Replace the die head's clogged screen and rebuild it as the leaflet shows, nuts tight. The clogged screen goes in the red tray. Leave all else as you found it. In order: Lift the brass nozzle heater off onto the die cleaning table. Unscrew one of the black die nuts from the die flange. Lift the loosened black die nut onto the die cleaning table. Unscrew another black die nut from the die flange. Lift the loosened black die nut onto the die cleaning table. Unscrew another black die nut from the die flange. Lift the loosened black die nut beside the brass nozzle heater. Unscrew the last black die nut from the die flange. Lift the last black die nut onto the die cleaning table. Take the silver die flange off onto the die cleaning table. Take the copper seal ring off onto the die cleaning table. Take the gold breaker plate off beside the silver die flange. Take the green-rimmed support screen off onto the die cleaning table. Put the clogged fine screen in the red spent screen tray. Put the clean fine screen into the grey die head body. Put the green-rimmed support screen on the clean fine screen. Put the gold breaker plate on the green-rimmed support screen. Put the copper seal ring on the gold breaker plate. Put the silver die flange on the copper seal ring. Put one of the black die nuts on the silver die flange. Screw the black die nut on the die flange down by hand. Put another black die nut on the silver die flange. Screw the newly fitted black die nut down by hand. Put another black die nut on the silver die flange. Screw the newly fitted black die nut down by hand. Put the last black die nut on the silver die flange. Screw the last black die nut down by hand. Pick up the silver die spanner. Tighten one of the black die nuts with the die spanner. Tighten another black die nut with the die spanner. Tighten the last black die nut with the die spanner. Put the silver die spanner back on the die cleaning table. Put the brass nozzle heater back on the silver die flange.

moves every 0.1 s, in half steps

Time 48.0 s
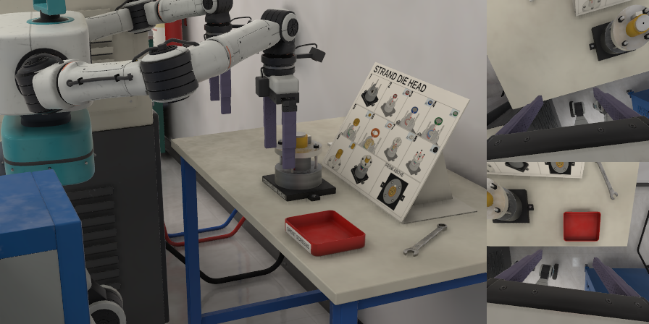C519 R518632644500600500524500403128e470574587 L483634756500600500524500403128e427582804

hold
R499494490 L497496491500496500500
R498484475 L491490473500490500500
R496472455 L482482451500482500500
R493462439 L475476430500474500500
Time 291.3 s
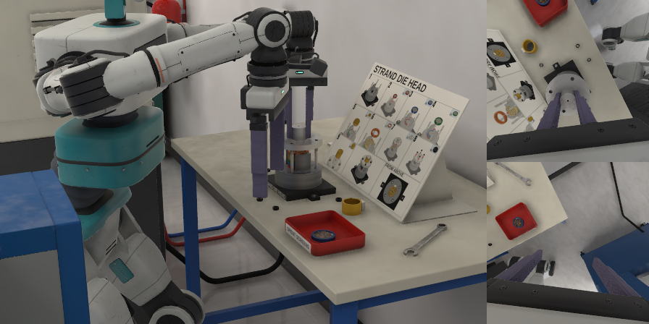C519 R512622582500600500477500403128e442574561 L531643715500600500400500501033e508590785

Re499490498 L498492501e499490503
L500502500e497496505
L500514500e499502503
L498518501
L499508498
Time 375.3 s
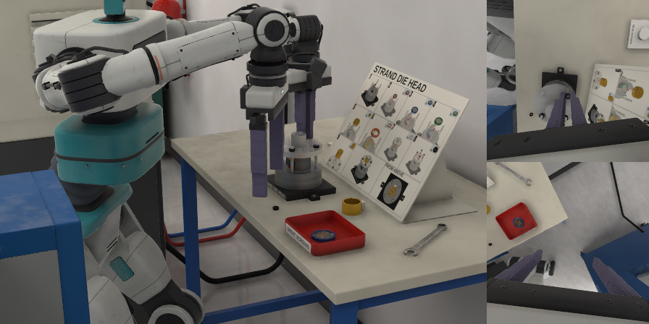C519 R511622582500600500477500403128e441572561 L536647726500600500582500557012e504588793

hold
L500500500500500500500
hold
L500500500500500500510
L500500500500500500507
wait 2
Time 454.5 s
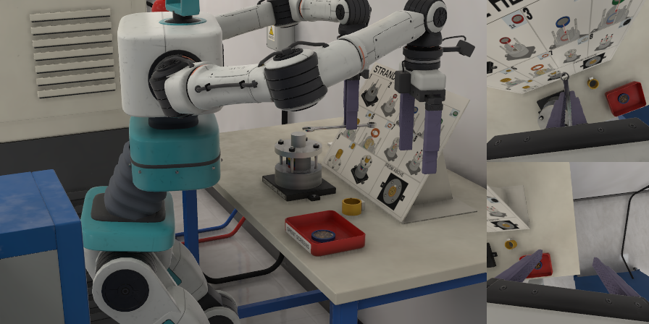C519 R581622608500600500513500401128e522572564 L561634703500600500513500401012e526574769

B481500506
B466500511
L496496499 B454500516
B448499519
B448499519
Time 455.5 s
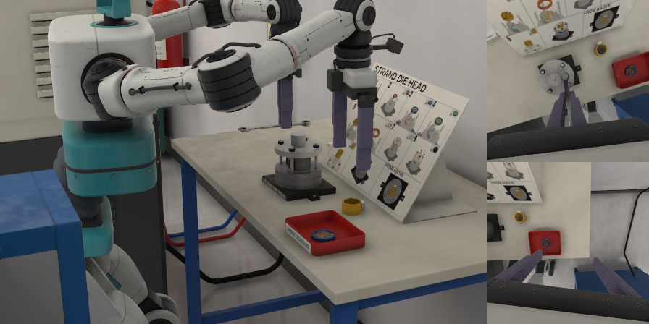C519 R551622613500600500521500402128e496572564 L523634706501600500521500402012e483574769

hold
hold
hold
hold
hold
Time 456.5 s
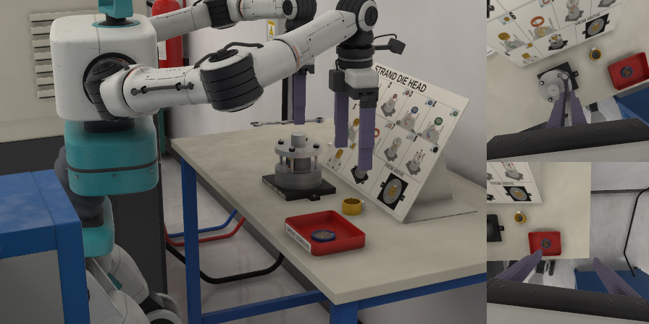C519 R551622613500600500521500402128e497572565 L533631704499600500510500401012e486573764

L597510481499532498500
L597512483501534497500
L591514483501532497500
L568526488501528496500
L542544494501526496500
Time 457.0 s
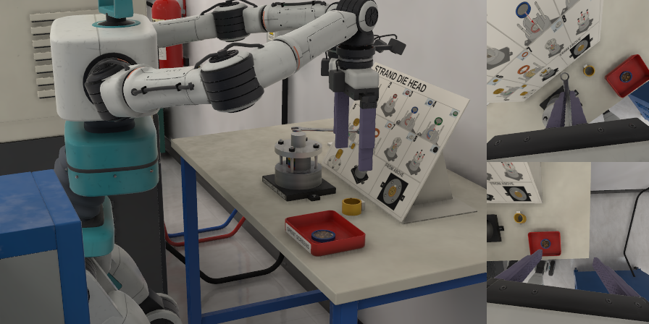C519 R552622613500600500521500402128e497572565 L555637700499600500481500402012e492577741

L522554497499518498500
L508556499e500522500
L496542499
L487526500
L490512501
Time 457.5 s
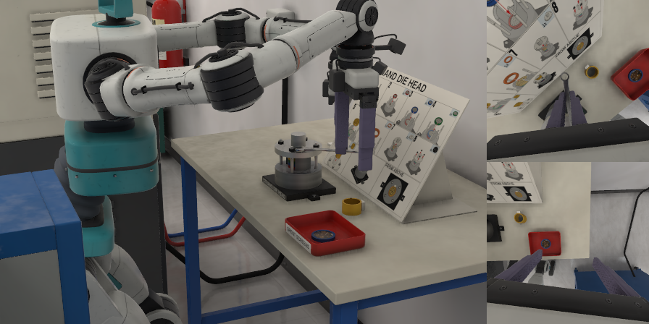C519 R552622613500600500521500402128e497572565 L555648700500600500475500403012e493583741

hold
hold
L499500498
L497502497
L493502498
L489502499
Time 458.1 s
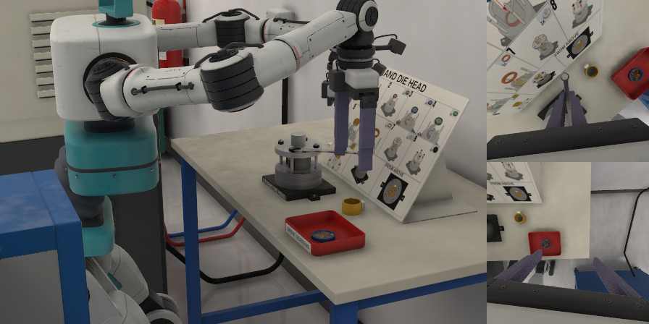C519 R552622613500600500521500402128e497572565 L555648699500600500475500403012e493583742

L491502499
L491502499
hold
hold
L503498503501496502500
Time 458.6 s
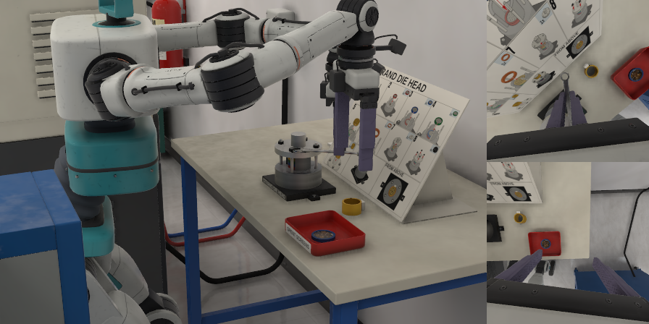C519 R552622613500600500521500402128e497572565 L554648699501600500475500403012e493583743

L513498508501490502500
L516496522500478500500
L509498535500468500500
L500498532500470500500
L493500517500480500500
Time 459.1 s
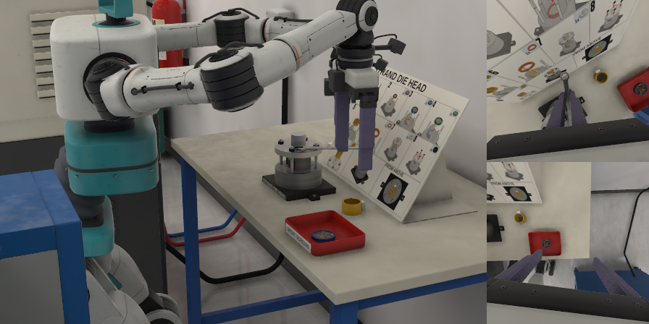C519 R552622613500600500521500402128e497572565 L556648706500600500498500400012e492583744

L494502506
L497500503500498500500
hold
hold
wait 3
L502500499
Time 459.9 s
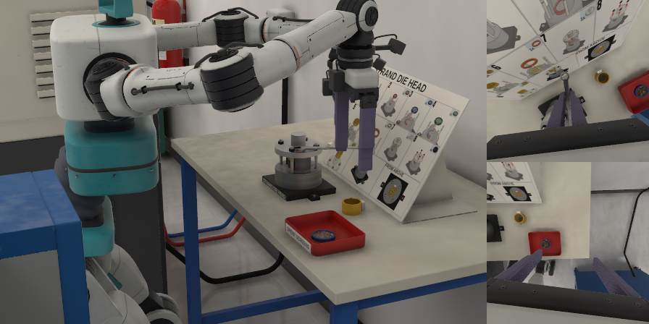C519 R552622613500600500521500402128e497572565 L556648707500600500500500400012e492583747

L504500499
hold
hold
hold
L496502501
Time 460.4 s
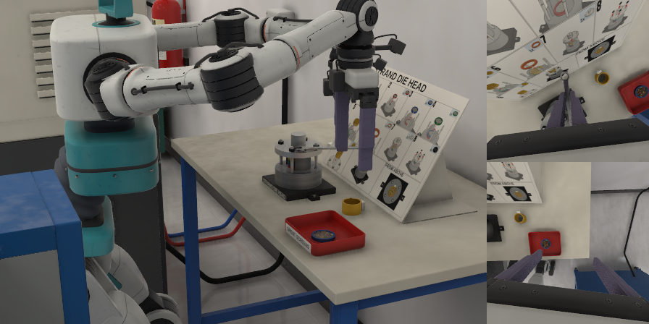C519 R552622613500600500521500402128e497572565 L556648706500600500500500400012e492583746

L494502500
L491502499
L489500497
hold
L497500499
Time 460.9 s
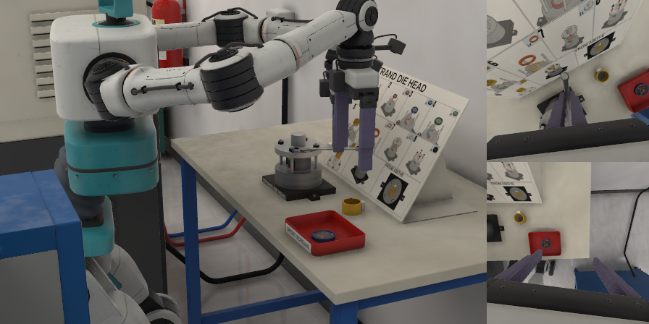C519 R552622613500600500521500402128e497572565 L554649706500600500500500400012e492584748

hold
hold
L493500498
L487500494500502500500
L492500482500518500500
L496500468500534500500
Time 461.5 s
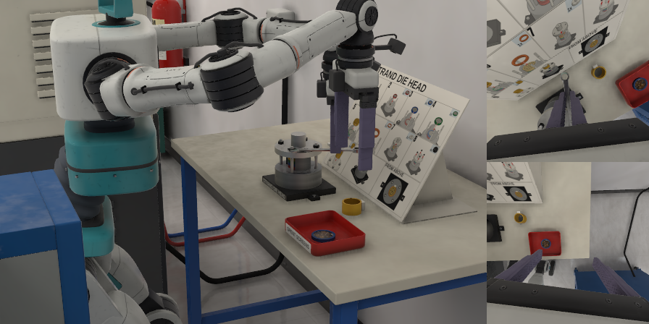C519 R552622613500600500521500402128e497572565 L552649703500600500490500400012e492584749

L492500456500548500500e504492473
L487500447498558501500
L481500447498562501500
L475500451500562500500
L469500456498560501500
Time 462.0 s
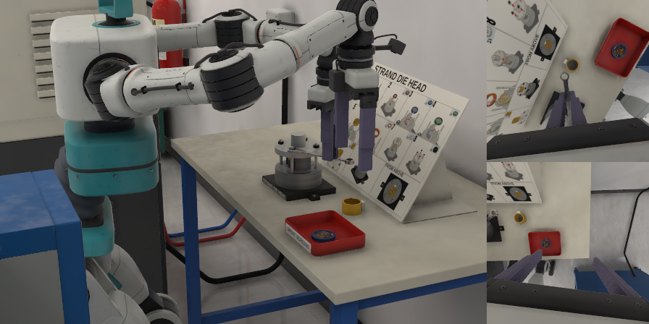C519 R552622613500600500521500402128e497572565 L547649690500600501438501422012e493583741

L463500459498560501500
L458500463498560501500
L454500469498560501500e500492506
L449500475499562503500e499492509
L447500480499562503500
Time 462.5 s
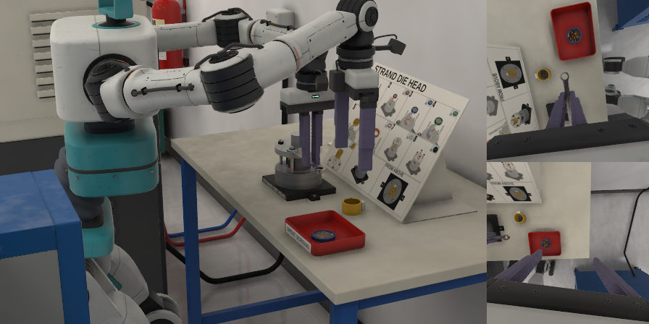C519 R552622613500600500521500402128e497573565 L535649681501600500404501471012e493583743

L445500487499560503500
L445500493499560503500
L444500502501562502500
L444500508501562502500
L446500514501562504500e494496527
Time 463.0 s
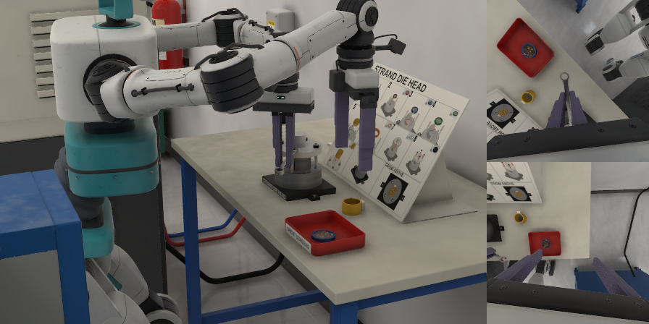C519 R552622613500600500521500402128e497573565 L520649680501600499405501530012e492584750

L447500519501562504500
L450500527501562502500
L454498532501562502500
L458498539501562502500
L462498544501562502500
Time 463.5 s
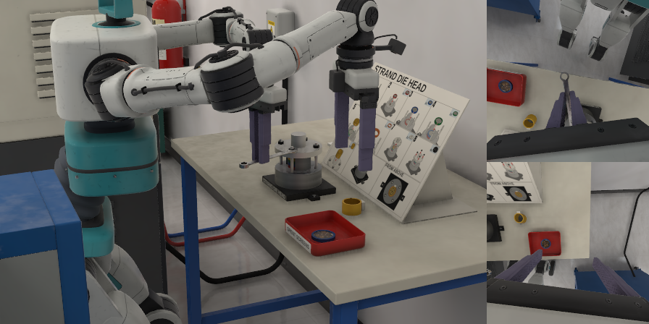C519 R552622613500600500521500402128e497573565 L507649689500600499439501579012e488584761

L470500548503562501500e482498542
L475500551503562501500e479494545
L482500554503562501500
L487500555503562501500
L494500551503554501500
